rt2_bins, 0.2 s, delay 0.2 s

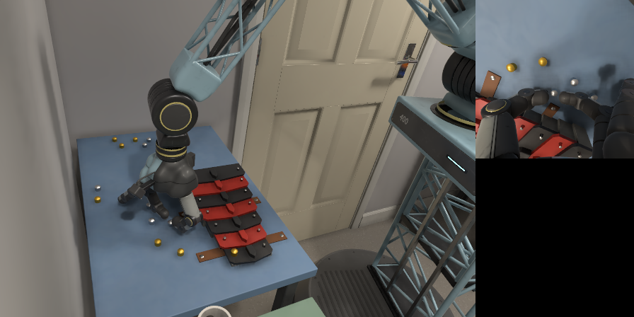R 759 96 14, 1 0 -100, 73 -69 0, 16, tips 0 -22 157, 30 122 159, 0 17 158, -30 119 162. Camera 743 665 555, -17 -83 -54, -99 13 11

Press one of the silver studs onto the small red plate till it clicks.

0 128 128 128 128 128 128 242 128 130 128 128 128 128 128 126 128 128 128 128
